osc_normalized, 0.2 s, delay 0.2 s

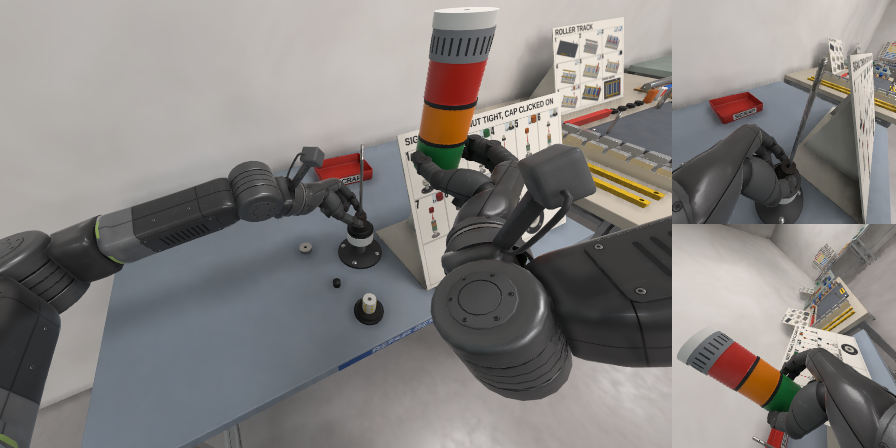R 509 -30 298, 81 58 0, 58 -81 0, 48, tips 15 16 125, 23 79 125, 6 79 125, -10 43 56, -22 41 51. L 590 86 106, 5 -70 -71, -100 -8 0, 7, tips 15 -31 124, 16 -63 125, 6 -44 69, -10 -40 61, -21 -40 55. Base. Head 13 31. Camera 182 22 464, 71 20 -67, 23 -97 -5

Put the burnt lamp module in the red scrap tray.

[0.000, 0.000, 0.000, 0.000, 0.000, 0.000, 0.30, 0.000, 0.000, 0.000, 0.000, 0.000, 0.000, 0.000, 0.000, 0.000, 0.000, 0.000, 0.000, 0.000, 0.000, 0.000, 0.001, -0.004, 0.133, 0.000, 0.000, 0.000, 1.00, 0.000, 0.000, 0.000, 0.000, 0.000, 0.000, 0.000, 0.000, -0.011, 0.000, -0.005, -0.010, -0.002, -0.005, -0.007, 0.000, 0.000, 0.000, 0.000, 0.000]
